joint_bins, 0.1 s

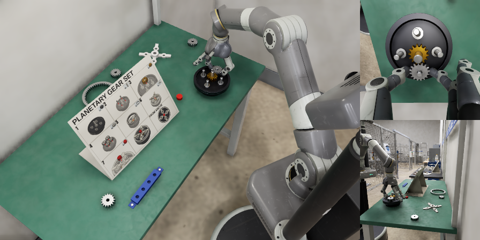R joints 6 50 5 74 -23 66 -46, 726 -37 79, -1 -1 -100, 88 47 -1, 46, tips 0 -37 176, 30 102 174, 0 33 178, -30 101 174. Torso joints 797. Base. Camera -195 558 1199, 53 -23 -82, -41 -91 -1

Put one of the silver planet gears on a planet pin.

128 127 128 128 128 129 128 81 128 127 128 128 128 128 128 130 128 128 128 128 128 128 128 128
